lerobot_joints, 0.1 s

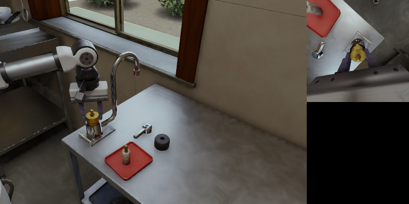R joints -92 99 77 112 77 98 101, 606 255 91, 0 0 -100, -84 54 0, 41. Torso joints 532. Base. Camera 306 -305 584, 60 56 -57, 71 -70 5
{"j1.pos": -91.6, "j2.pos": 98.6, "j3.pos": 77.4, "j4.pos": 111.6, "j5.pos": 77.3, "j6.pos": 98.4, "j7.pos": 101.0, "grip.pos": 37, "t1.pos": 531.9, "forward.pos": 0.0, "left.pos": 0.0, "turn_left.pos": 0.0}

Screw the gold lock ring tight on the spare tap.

{"j1.pos": -91.3, "j2.pos": 99.3, "j3.pos": 78.2, "j4.pos": 111.0, "j5.pos": 76.7, "j6.pos": 98.2, "j7.pos": 128.3, "grip.pos": 28, "t1.pos": 531.8, "forward.pos": 0.0, "left.pos": -0.1, "turn_left.pos": 0.0}
